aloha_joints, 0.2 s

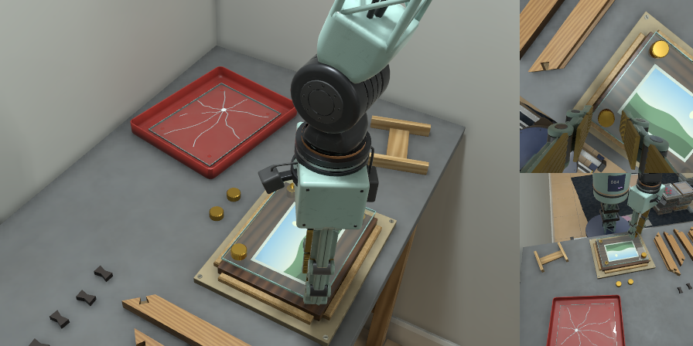R joints 4 39 124 0 17 147, 654 -41 79, 0 0 -100, 49 -87 0, 44. Torso joints 168. Camera 456 507 808, 35 -65 -68, -87 -49 2
[0.065, 0.679, 2.161, -0.002, 0.301, 2.571, 0.25, 0.168]

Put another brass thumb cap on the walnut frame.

[0.070, 0.667, 2.140, -0.002, 0.334, 2.325, 0.25, 0.168]
